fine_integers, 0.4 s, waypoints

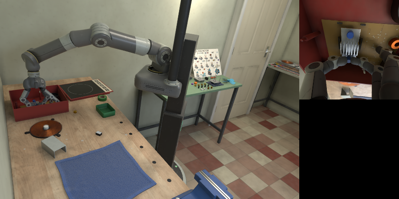R 653 400 922, -10 17 -98, -65 -76 -6, 7, tips 0 -17 157, 30 87 177, 0 13 161, -30 125 157. Base. Camera -201 1317 1615, 19 -87 -46, -96 -27 12
65290,40015,92175,-28300,10305,2337,736,0,-1732,15723,3034,8667,17730,0,1333,16091,-3034,12459,15712,0,0,0

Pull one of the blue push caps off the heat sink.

65276,40089,91754,-27703,10021,2582,1,0,23,14544,3034,7678,18102,0,-1710,13765,-3034,12670,15494,-4,0,-1
